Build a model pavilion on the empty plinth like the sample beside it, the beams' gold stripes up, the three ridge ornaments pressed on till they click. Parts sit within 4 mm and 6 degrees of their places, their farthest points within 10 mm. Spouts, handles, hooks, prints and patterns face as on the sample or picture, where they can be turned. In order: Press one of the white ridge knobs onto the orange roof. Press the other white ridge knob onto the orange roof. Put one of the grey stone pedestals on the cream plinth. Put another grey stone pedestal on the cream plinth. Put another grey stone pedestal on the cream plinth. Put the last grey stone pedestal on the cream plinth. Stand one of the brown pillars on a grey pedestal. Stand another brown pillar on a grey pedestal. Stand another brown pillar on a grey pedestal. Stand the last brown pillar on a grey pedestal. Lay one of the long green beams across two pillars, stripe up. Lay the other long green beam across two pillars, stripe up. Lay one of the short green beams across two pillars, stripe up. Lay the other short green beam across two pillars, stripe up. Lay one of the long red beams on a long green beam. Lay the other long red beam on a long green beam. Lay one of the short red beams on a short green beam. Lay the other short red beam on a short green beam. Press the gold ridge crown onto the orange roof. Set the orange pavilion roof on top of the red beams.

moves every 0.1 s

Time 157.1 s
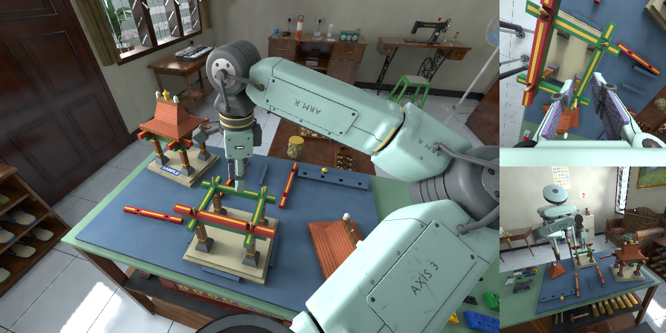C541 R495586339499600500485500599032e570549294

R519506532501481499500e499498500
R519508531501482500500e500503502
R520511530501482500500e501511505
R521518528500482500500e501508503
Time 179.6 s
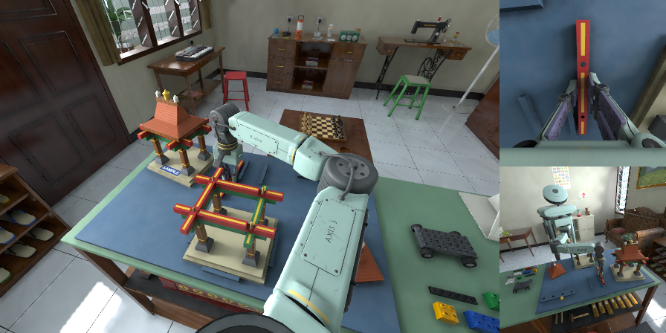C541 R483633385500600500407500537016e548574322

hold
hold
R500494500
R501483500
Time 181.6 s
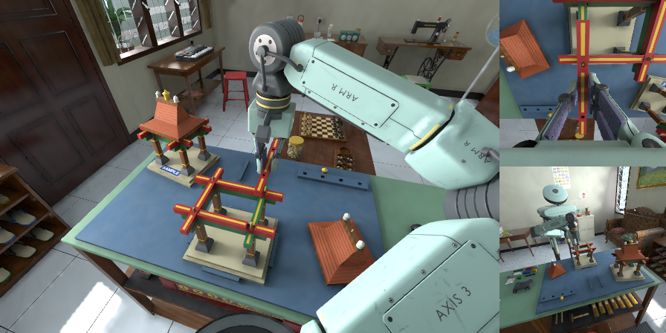C541 R511579341499600501404499529015e575546283

R487498449499498500500e508495477
R485502458498498500500e505497485
R487510470
R492518483
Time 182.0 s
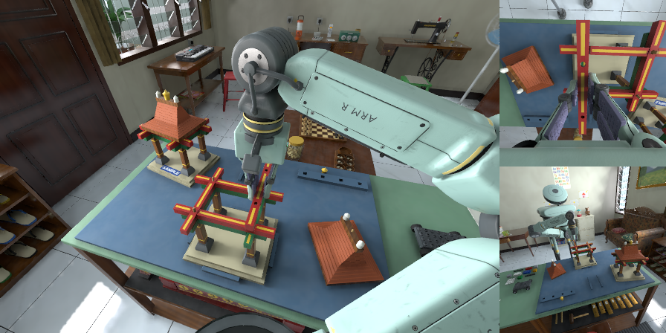C541 R506580323500600500404500527015e578545276

R496518492
R498509498
R500502500
R500500500
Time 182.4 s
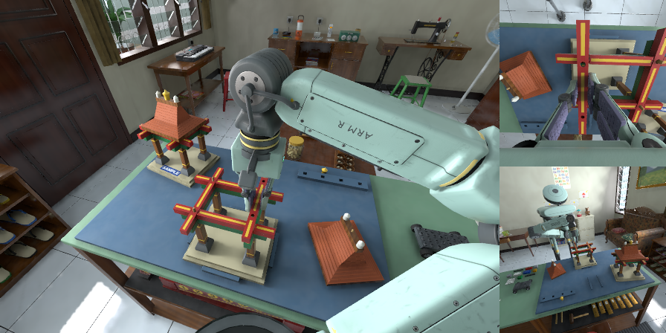C541 R505585321500600499404500527015e579547275

hold
R499503500501500500500
R499509499502501500500
R499512499
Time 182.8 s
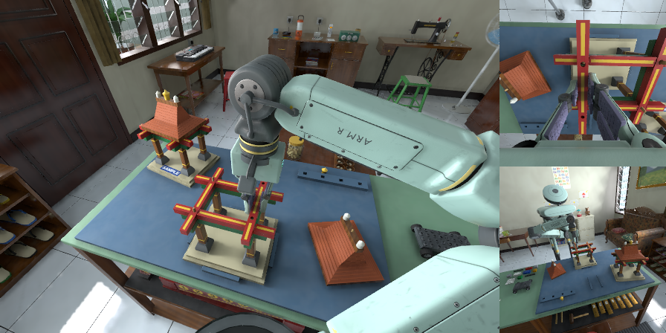C541 R504587320500600500404500528015e579548275

R499511500
R500511500500501500500
R500512500
R500513500
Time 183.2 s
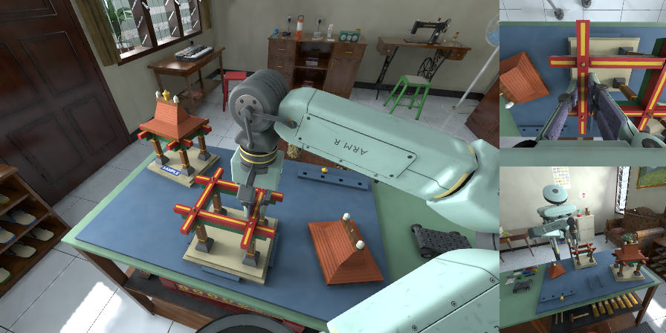C541 R504592320500600501404500529015e580550275

R500514500
R500512500e502504499
Re501501498
R500507500
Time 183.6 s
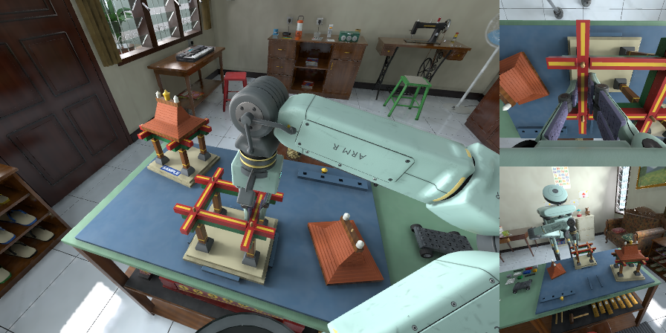C541 R504593321500600501404499529015e580550275

R500504500
R500502500
hold
hold
R500502500499500500523
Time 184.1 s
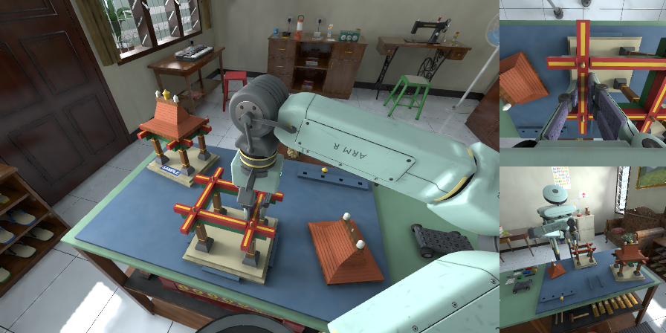C541 R504593321500600501404499529015e580550275

hold
hold
hold
hold
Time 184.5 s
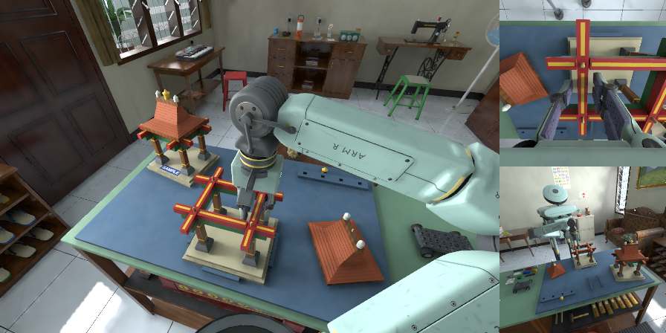C541 R504594320500600500404500529038e580550275

hold
R500494500
R500484499
R504475503500501500500
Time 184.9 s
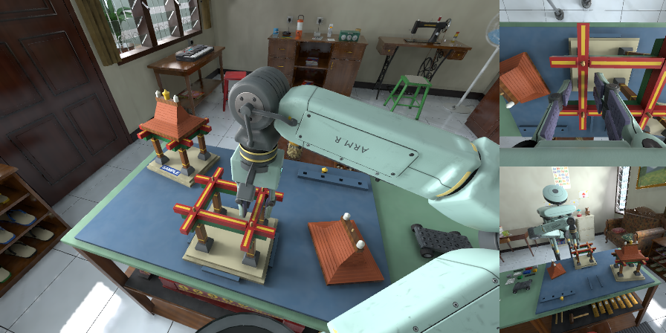C541 R504589320500600500404500529038e580549275

R509472510500505500500
R516476518500509500500
R522487524500513500500
R527495529500515500500e500495495
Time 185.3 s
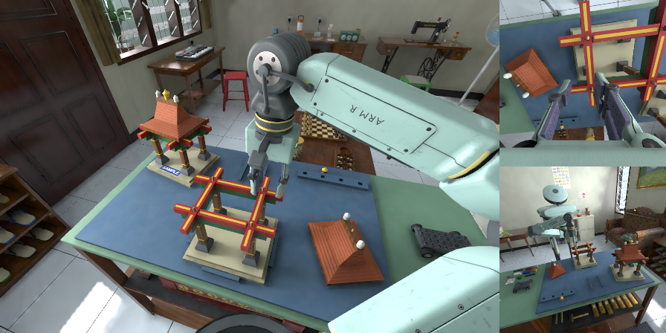C541 R512581329499600500410499543038e579546274

R529500533500517500500
R529503533501517500500
R528507532501517499500
R529511533501517499500
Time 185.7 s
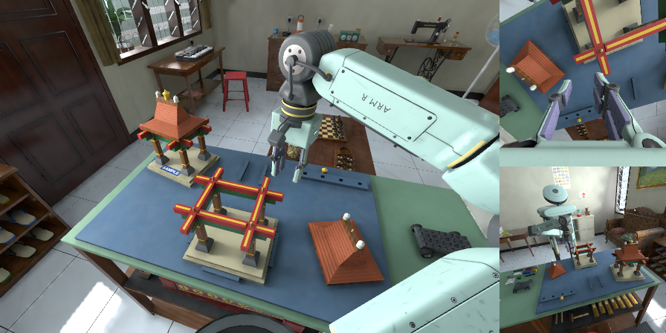C541 R525583343499600500424500564038e579545274

R528515533501516500500
R530520534500517500500
R530523534500518499500
R531525536501519499500
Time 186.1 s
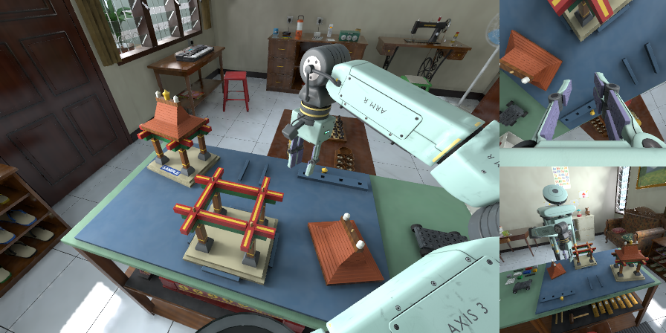C541 R538591357499600499443500582038e578548278

R531525536501518499500
R532526537501518500500
R532526537501519500500
R531526536501519499500
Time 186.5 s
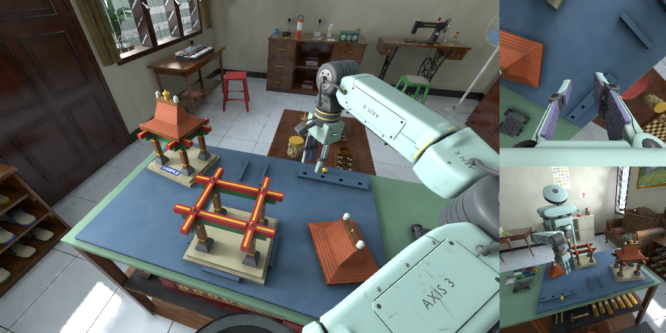C541 R551602372499600499467500594038e577553286

R531526536501518499500
R531525536501518499500
R531525536501518499500
R529525535501518499500
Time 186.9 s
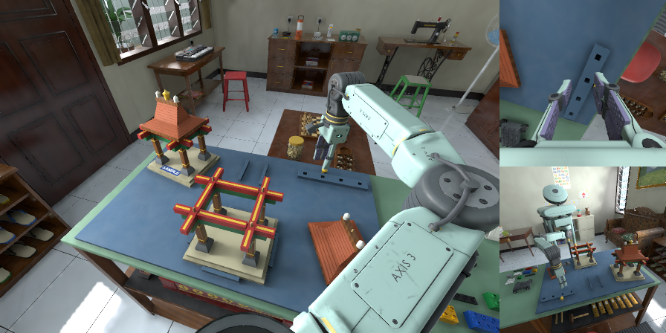C541 R565613387499600499493501600038e572559297

R527525533501516499500
R521524526501512499500
R512523516501507499500
R504517507501503499500
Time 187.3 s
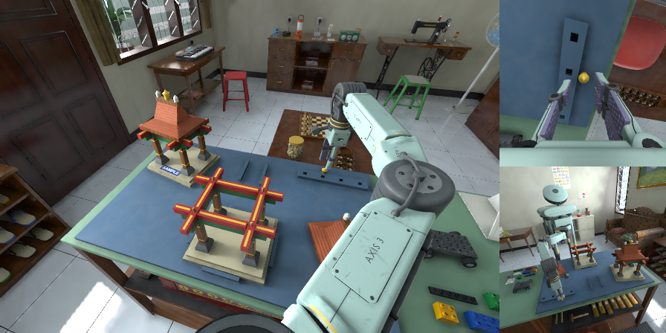C541 R573622396500600499509501600038e566565306

R501509502
R500503501501500500500
hold
hold
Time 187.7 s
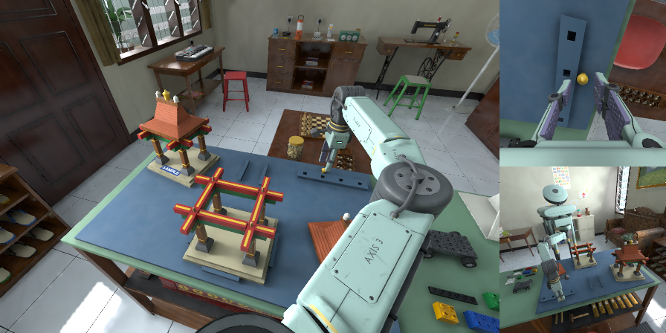C541 R573624397500600500509500600038e566567307

R499507500
R499514499
R500517499
R500514500
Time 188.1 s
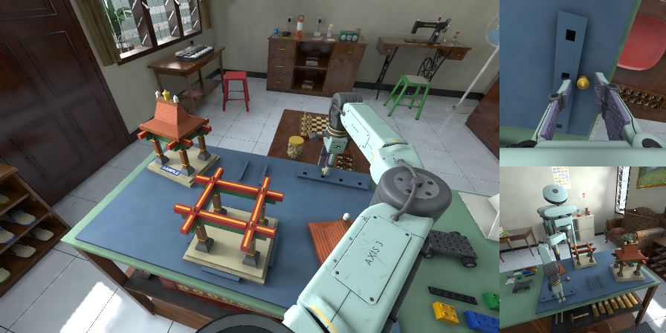C541 R573629396500600500509500600038e567569306

R500508500
hold
hold
R500501500500500500462
R500499500
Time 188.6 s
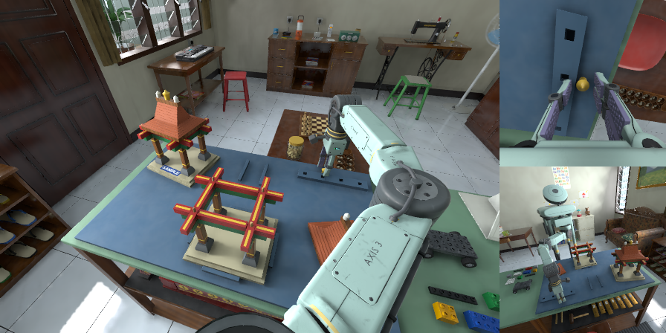C541 R573630396500600500509500600037e567570306

R499490499
R499480497500501500500
R498476488500506500500
R497477478500510500500
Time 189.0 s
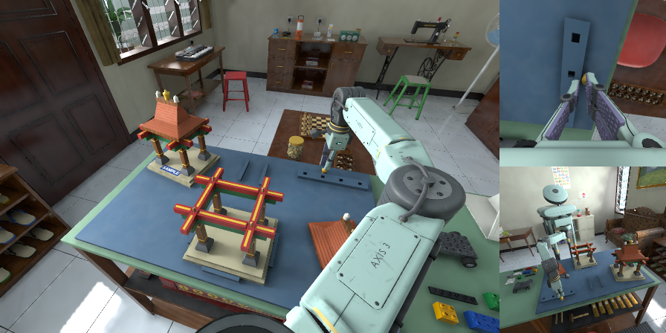C541 R572622393500600500515500599006e568566304

R496478468500514501500
R496480461500518501500
R496481457500520500500
R495481457500520501500
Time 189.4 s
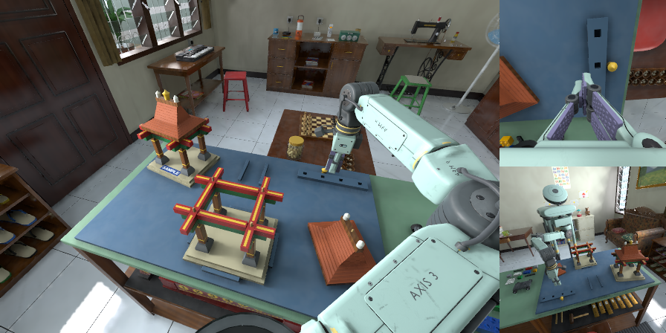C541 R570614377501600501540499592000e577559288

R495481456499519501500
R495481457499519501500
R495482458499519501500
R495481457499520501500e505480460
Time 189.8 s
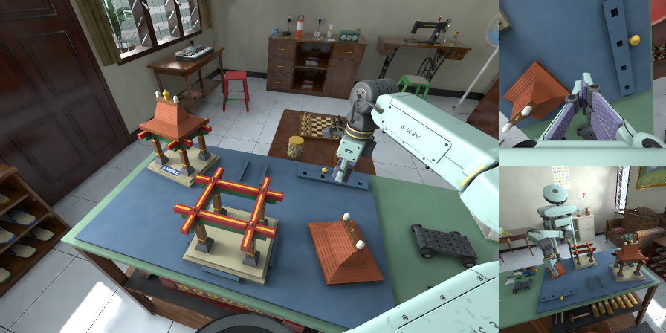C541 R568606358500600501564499577000e582552271

R495481457499520501500
R495480457499520501500
R495481457499519501500e502492462
R495482458499519501500e504502463
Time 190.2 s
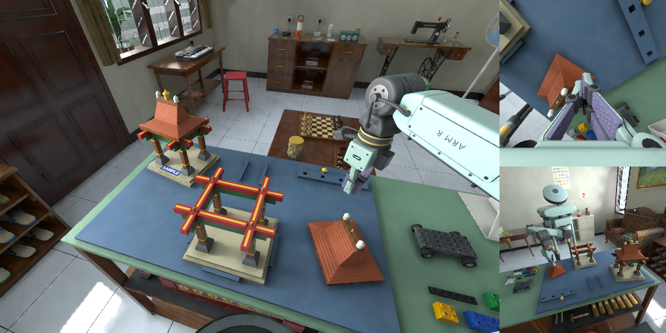C541 R566597340500600501583500556000e583545253

R495488460499518501500
R496493462499518501500
R496500463499517500500
R497506467500515500500
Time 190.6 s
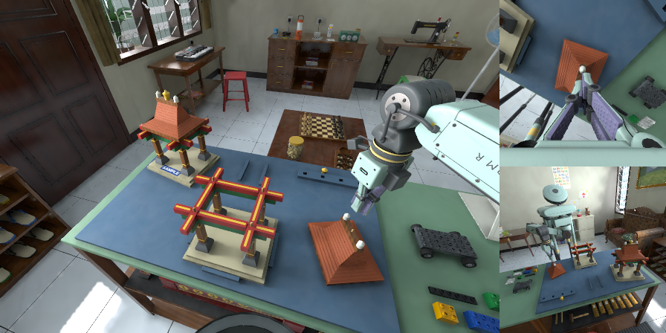C541 R564596324500600501594499533000e583545237

R498514477500510501500
R499519488499506501500
R499514496
hold
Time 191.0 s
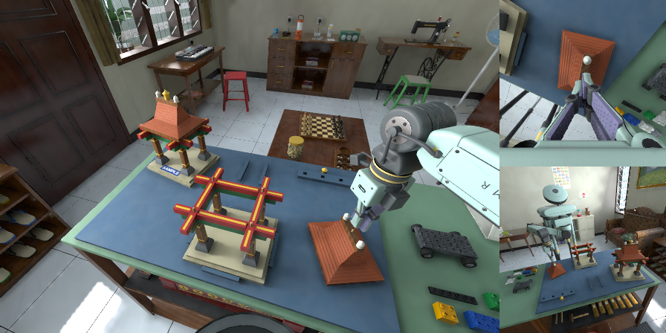C541 R563601319500600500597500525000e582546230

hold
hold
R501491504500498500538
R502484510500496500500
R503486520500493500500
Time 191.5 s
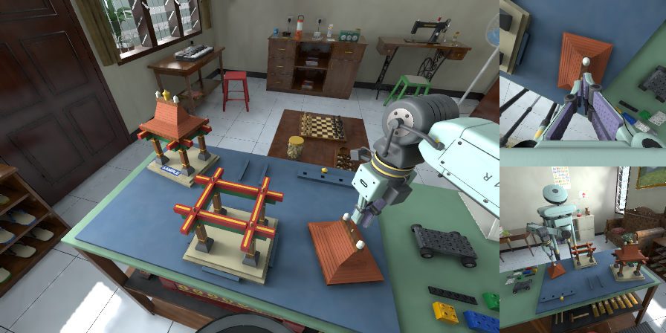C541 R564598321499600500596500528005e582545233

R504494529500489500500
R505504538500485500500
R505510544500483500500
R505514546500482500500
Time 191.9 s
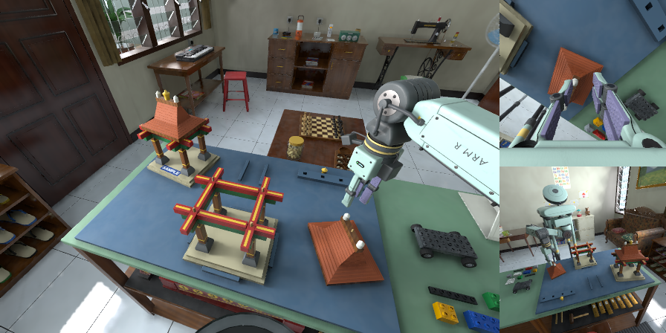C541 R566598336499600500588501547038e584547248

R505515546501482499500
R505516546501482499500
R505516546501482500500
R505516546501483500500
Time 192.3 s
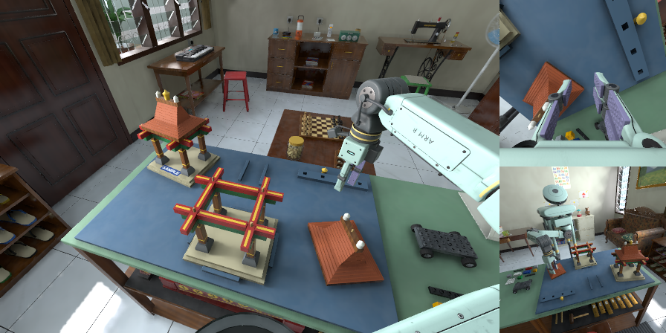C541 R568605356499600499573501569038e583553268

R505516546501482499500
R505515547501482499500
R506515546501482499500
R506516546501482499500
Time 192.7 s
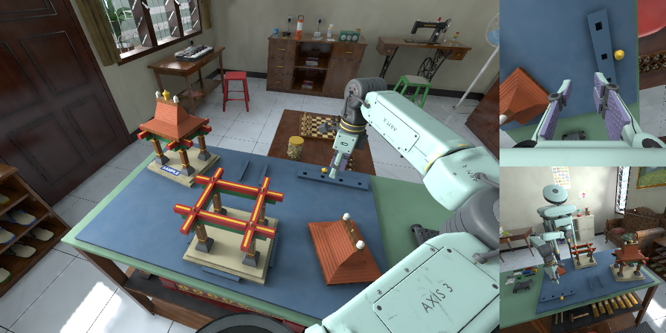C541 R570611376499600499552501585038e578559287

R505516545501483500500
R505516542501484500500
R504517536501486499500
R503519524501490499500
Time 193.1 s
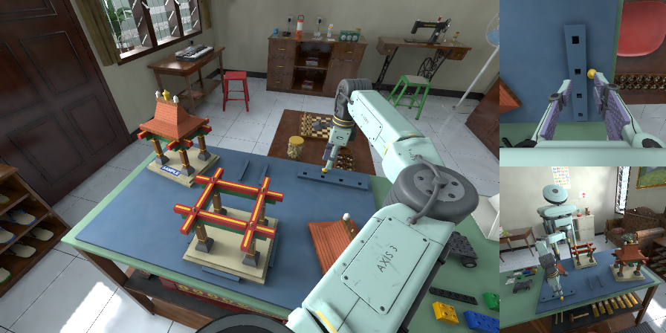C541 R572618393499600499531502595038e568565304

R501520512
R501513504502499499500
R501504502
hold
